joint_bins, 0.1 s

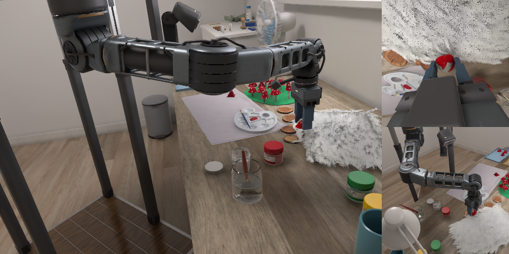R joints 0 85 -95 84 85 -85 40, 785 388 59, 0 0 -100, 70 -72 0, 45. Torso joints 228. Camera 1074 -456 469, -61 67 -42, 77 63 -11

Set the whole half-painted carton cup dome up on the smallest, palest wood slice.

133 126 127 138 126 128 133 118 128
